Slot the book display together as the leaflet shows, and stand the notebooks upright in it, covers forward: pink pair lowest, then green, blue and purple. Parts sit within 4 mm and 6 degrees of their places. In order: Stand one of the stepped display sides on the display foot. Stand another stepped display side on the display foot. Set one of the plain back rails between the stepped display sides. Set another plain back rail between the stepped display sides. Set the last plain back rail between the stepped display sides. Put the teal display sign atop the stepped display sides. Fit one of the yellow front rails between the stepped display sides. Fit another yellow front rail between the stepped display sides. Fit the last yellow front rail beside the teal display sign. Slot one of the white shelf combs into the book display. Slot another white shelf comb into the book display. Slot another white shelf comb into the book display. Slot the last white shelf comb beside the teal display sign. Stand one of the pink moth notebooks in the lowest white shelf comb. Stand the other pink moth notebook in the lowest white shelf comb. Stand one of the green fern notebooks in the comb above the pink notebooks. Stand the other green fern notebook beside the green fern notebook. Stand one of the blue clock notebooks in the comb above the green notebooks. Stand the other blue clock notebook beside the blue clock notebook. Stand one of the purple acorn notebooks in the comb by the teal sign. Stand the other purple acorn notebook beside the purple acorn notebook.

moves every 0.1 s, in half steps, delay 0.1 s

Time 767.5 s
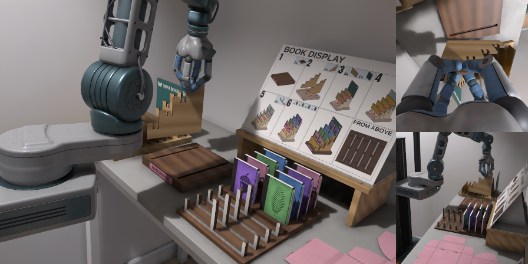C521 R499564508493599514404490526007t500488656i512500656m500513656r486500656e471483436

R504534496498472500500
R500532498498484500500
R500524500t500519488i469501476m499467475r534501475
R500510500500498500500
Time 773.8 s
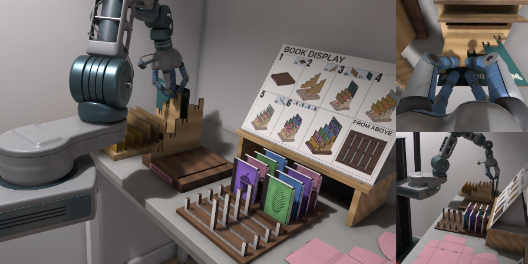C521 R483578543522596519505479598024t500478657i521500657m500521657r479500658e455488466

hold
hold
hold
hold
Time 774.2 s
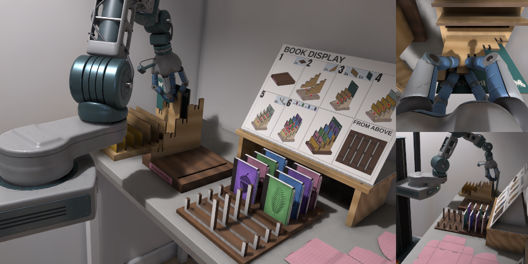C521 R483581543522596519505480598024t500478657i521500657m500521657r479500658e455489467

hold
Rt500504500i496500500m500495500r505500500
hold
Rt500504500i495500500m500495500r505500500
Rt500504500i495500500m500495500r505500500
Rt500504500i498500500m500495500r505500500
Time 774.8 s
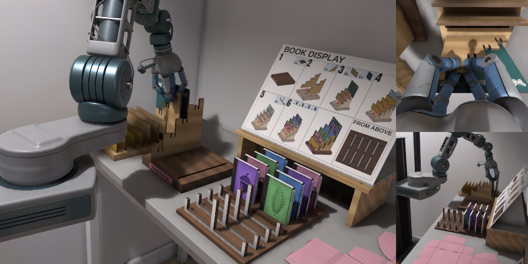C521 R483581543522596519505480598016t500482657i518500657m500517658r483500658e455489467

Rt500500499m500498499r502500499
Rt500508495i485500492m500485491r515500491
Rt500517489i471500481m500472481r528500481
Rt500523485i464500473m500465473r535500473
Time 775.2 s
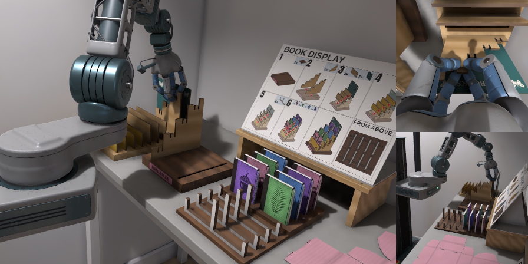C521 R483581543522596519505480598010t500485656i516500657m500514657r486500657e455489467

Rt500522487i466500475m500467475r534500475
R502488502t500521487
R502466502
R499442494502496498500
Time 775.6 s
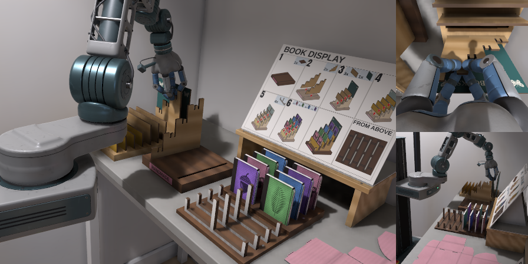C521 R483580543521596518505480598008t500485655i514500656m500513656r487500656e455489467

R492426479502490498500
R486418460500480500500
R482414442498470502500
R480416429496466502500
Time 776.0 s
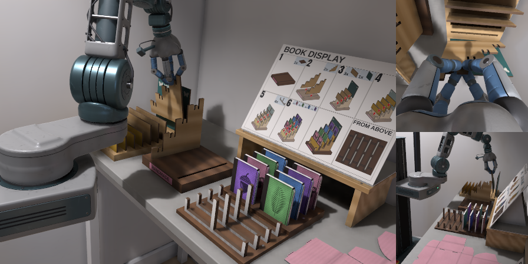C521 R481564537520596521495480598007t500486655i514500656m500512656r488500656e454485458

R480420423496462502500
R482428422496460502500
R489436420494460501500
R497446417494462501500
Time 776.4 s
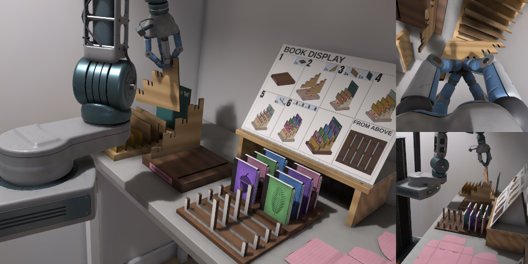C521 R477548522513596524468481593007t500486655i514500656m500512656r488500656e454482438

R503458416494462501500
R518472413494462501500
R532486413492460501500
R545500416492460501500
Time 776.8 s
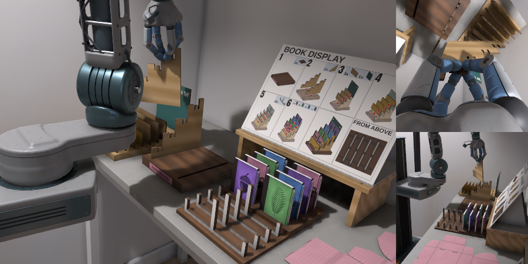C521 R479540504507597523444485581007t500486655i514500656m500512656r488500656e455482421

R557512422492460499500
R566524431492462499500
R570532447494462499500
R573538462494462499500
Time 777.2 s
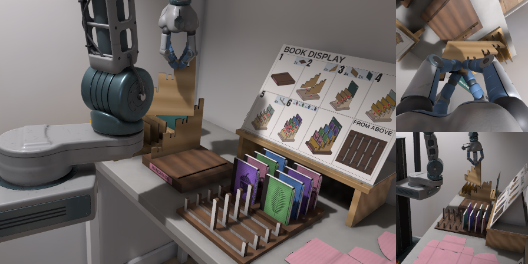C521 R491543488501598519423489562007t500486655i514500656m500512656r488500656e458482412

R574544472494462499500t500519489m501468477
R571550478496462502500
R570554482496462502500
R568556483496464500500
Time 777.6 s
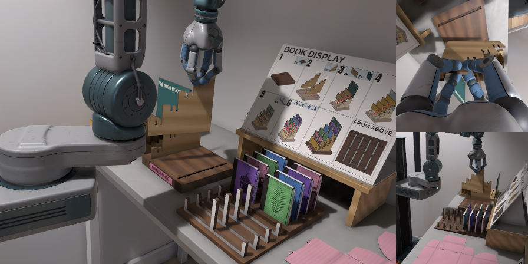C521 R507553483496599515408490538007t500486655i514500656m500512656r488500656e466482416

R564558489498466500500
R555556490498470500500
R547550491498474500500
R531540495498482500500
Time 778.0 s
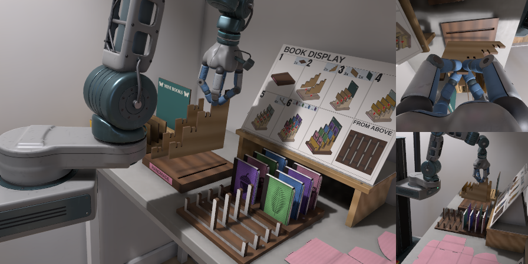C521 R520565480491599511402490515007t500486655i514500656m500512656r488500656e477483421

R514532498
R504522500500498498500
R500510500
hold
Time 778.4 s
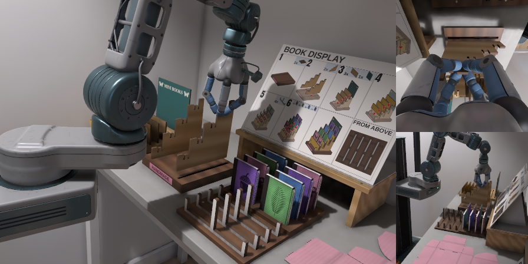C521 R523572480491599510401490509007t500486655i514500656m500512656r488500656e481485424

hold
hold
R500502498
R502506496
R505510494498498500500
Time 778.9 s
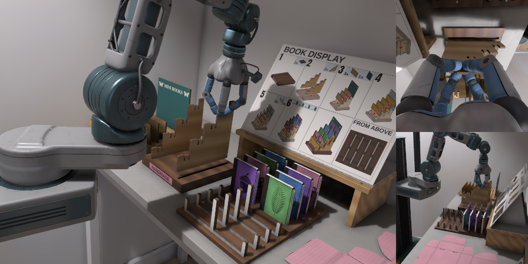C521 R523572479491599510401490509007t500486655i514500656m500512656r488500656e481485424

R505510494i467499475m501468477r533499475
R504508496
R502510498
R500510498
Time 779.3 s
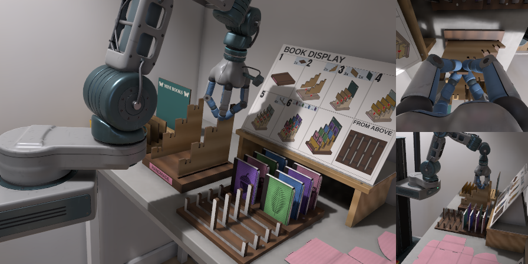C521 R524574478491599510401490508007t500486655i514500656m500512656r488500656e482485424

R500510500i467499475m501469477r533499475
R500510500i467499475m501469477r533499475
R500512500i467499475m501469477r533499475
R500512500i467499475m501469477r533499475
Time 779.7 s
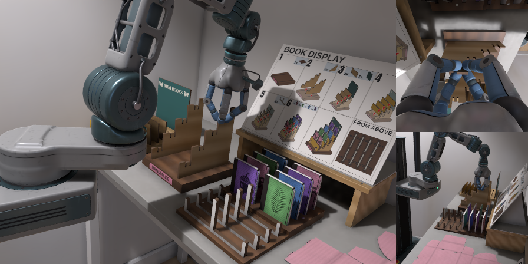C521 R524577478491599510401490508007t500486655i514500656m500512656r488500656e483485425

R500512500i467499475m501469477r533499475
R500510500i467499475m501469477r533499475
Ri467499475m501469477r533499475
Ri467499475m501469477r533499475
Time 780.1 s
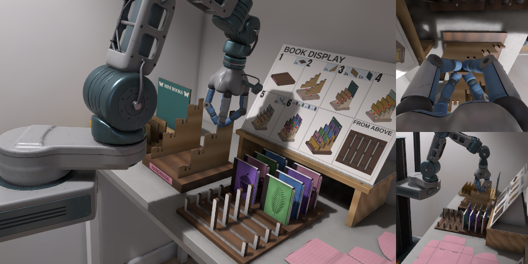C521 R524579478491599509401490508007t500486655i514500656m500512656r488500656e484486425

Ri467499475m501469477r533499475
Ri466499475m501469477r533499475
R500500500t500514493i475499484m501477486r524499484
Rt500504498i492500496m500493496r507500496
Rt500499500i501500500m500501500r499500500
Rt500497500i503500500m500503500r497500500
Rt500496500i504500500m500504500r496500500
hold
Rt500498499i503500499
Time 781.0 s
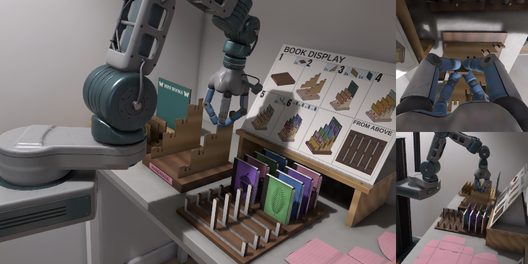C521 R524579478491599510401491508014t500483656i517500656m500516656r484500657e483486425

Rt500500499
R500496500t500498501i503500500m500504500r496500500
R500482500t500497502i503500501m500504501r495500501
R496466502500502500500t500497502m500504501
R485454510498512500500t500498501i502500501m500503501r497500501
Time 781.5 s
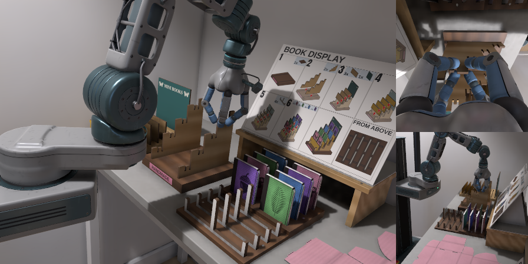C521 R524578478491599510401491508021t500480656i521500656m500520656r480500657e483485425

R471448523496522500500t500498501
R460450534492530499500i501500501
R455456539492534501500
R453466545492536501500
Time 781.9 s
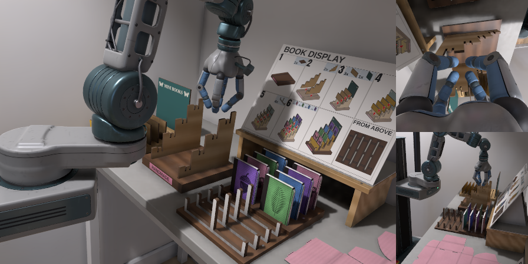C521 R519567482493599508403492523026t500477657i523500657m500523657r477500658e478484425

R450476549492536501500
R448488555492536501500
R445500558494536501500
R445512560494536503500
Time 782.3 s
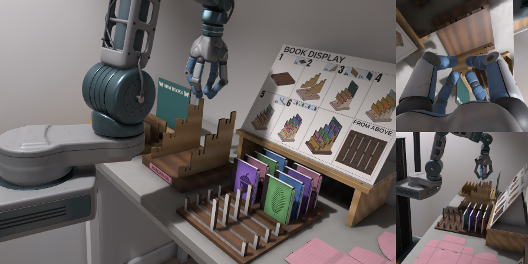C521 R507562494495600503414494551027t500477657i523500658m500523657r477500658e472483434

R443520564494536503500
R445526564492536503500
R447528563492536501500
R451532557492536501500
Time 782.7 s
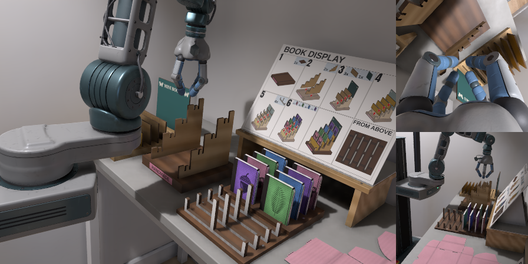C521 R496565506493600500428495570027t500477657i523500658m500523657r477500658e470484443

R456534553492536501500
R458538552492536501500
R456540551492536501500
R456540553494536501500
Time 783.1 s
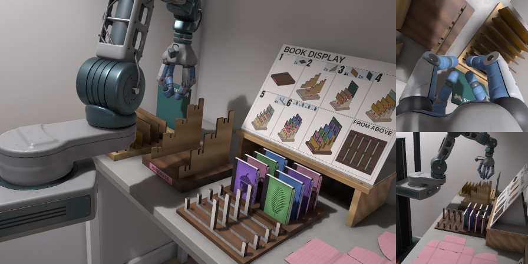C521 R486573517492600495450500586027t500477657i523500658m500523657r477500658e467487456

R456542553494536499500
R456544551492536499500
R456544553492536499500
R456546553494536499500
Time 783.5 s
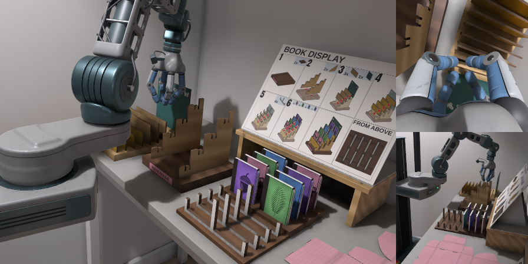C521 R476582528490599491474506596027t500477657i523500658m500523657r477500658e464492469

R458546550494536499500
R461544544494532501500
R470540537496524502500
R483538522498514500500
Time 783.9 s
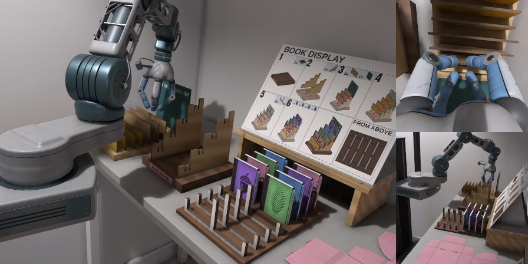C521 R467592539488599489500511599027t500477657i523500658m500523657r477500658e461499482

R493536509
R498532500
R500528498
R502516498
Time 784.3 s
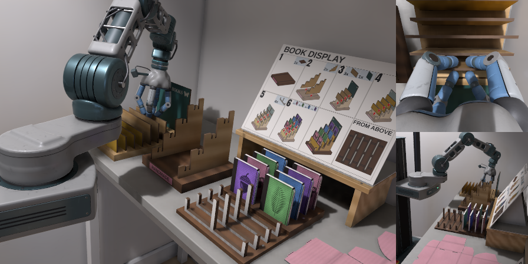C521 R465600542487598488506513599027t500477658i523500658m500523657r477500658e460504487

hold
hold
Rt500501500i499500500m500499500r501500500
Rt500505500i495500500m500495500r505500500
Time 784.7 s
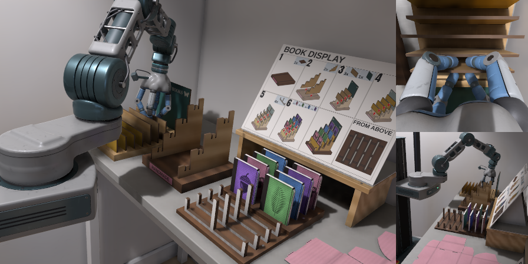C521 R465601542487598488506512599027t500477658i523500658m500523657r477500658e460504487

Ri495500500
Rt500505500i495500500m500495500r505500500
Rt500505500i495500500m500495500r505500500
Rt500505500i495500500m500495500r505500500
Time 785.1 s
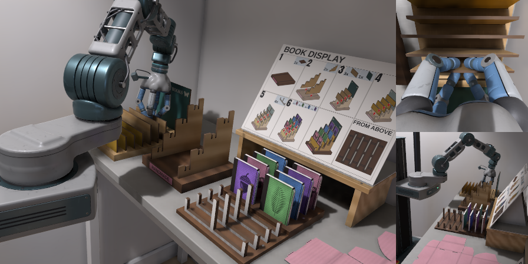C521 R465601542487598488506512599016t500482658i518500658m500518657r482500658e460504487

Rt500505500i495500500m500495500r505500500
Rt500501499i499500499m500499499r502500499
Rt500510494i484500491m500485491r516500491
Rt500519488i472500481m500472481r529500481
Rt500524484i465500474m500465474r536500473
R498486500
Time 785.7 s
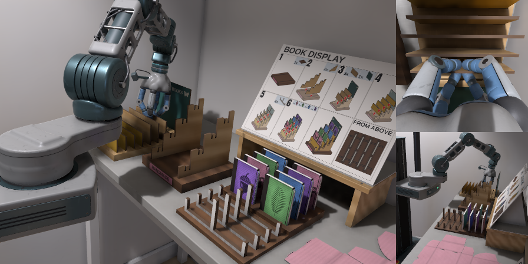C521 R465601542487598489506512599007t500487657i513500657m500513656r487500657e460504487

R498468500m500467476
R500444498t500522486
R503422494500502500500
R504408486
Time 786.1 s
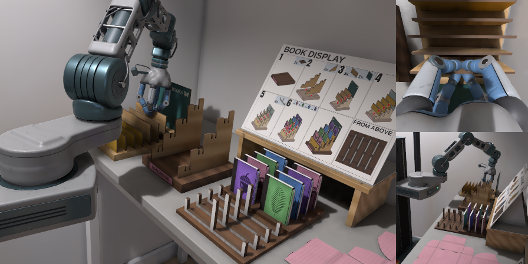C521 R465595542487599489506512599005t500488656i512500656m500512656r488500656e460501485

R507402475500500500500
R511406459502500498500
R517416441
R518434424502500498500
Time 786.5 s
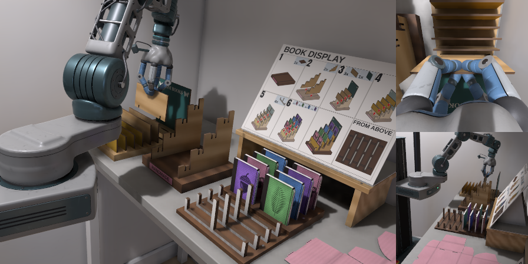C521 R466575537488599490506511599005t500488656i512500656m500512656r488500656e459494476

R522452412502500496500
R523468402502502496500
R523480398502502496500
R523492398
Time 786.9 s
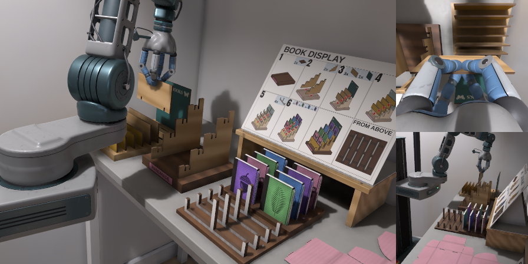C521 R471564519491599493507508599005t500488656i512500656m500512656r488500656e458485456

R522500396
R523510398e504492412
R527522400496500500500
R534532407
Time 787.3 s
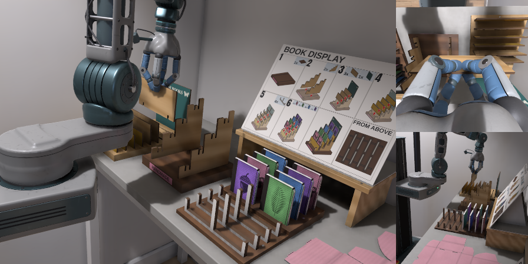C521 R475564498492599494508506599005t500488656i512500656m500512656r488500656e457482436

R539540418
R542546432500502498500
R544550447504502496500
R538548464505502494500
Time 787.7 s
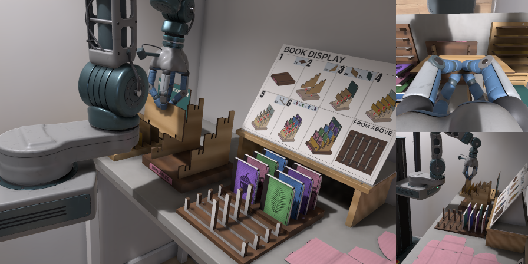C521 R484572480492599494509507599005t500488656i512500656m500512656r488500656e459482424

R530546479503502494500
R519540490503500494500
R512532499
R506520501
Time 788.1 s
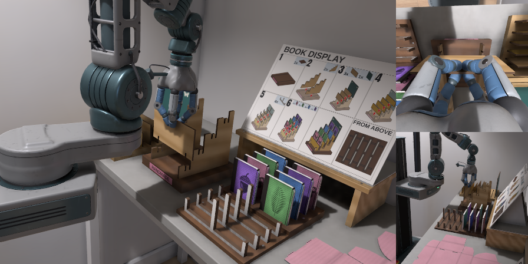C521 R490582475495600496509504599005t500488656i512500656m500512656r488500656e461481423

hold
hold
hold
R500500502
